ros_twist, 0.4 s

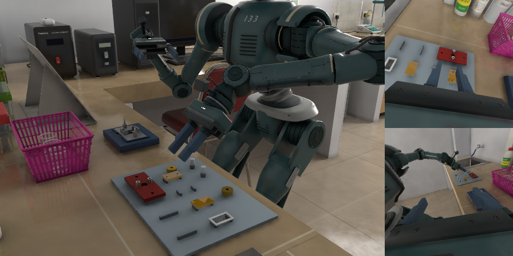R 338 -153 215, 12 97 -20, 99 -12 3, 110. L 535 319 89, 75 -2 -66, -1 -100 1, 35. Base. Camera 890 946 421, -49 -79 -36, -85 53 -1

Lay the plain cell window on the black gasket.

right_twist: {linear: {x: 0.000, y: 0.000, z: 0.000}, angular: {x: 0.00, y: 0.00, z: 0.00}}
right_gripper: {position: 0.110}
left_twist: {linear: {x: 0.009, y: 0.206, z: -0.023}, angular: {x: 0.01, y: -0.02, z: 0.00}}
left_gripper: {position: 0.035}
cmd_vel: {linear: {x: 0.000, y: 0.000}, angular: {z: 0.000}}
